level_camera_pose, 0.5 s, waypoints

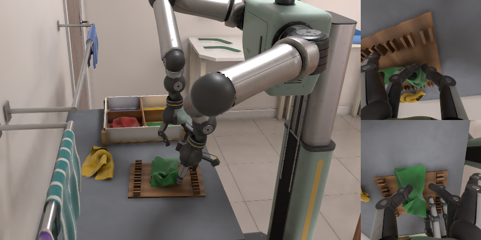R -2 702 1244, 2 100 -1, 100 -2 4, 32, tips 0 -26 145, 23 100 132, 0 24 146, -23 103 129. L 22 753 1082, -29 95 8, -32 -2 -95, 1, tips 0 10 146, 23 -88 140, 0 -9 148, -23 -88 140. Base. Camera 800, 1 44 90, 100 -3 0
R500676561502600499600498504032t500500500i500500500m500500500r500500500 L505688520471595508468498405001t500500500i500500500m500500500r500500500 B500500500

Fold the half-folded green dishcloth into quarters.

R500680560506600500600494504022t500505500i500503498m500495500r500498501 L505688518486599510439499421001t500492496i500501500m500510496r500501500
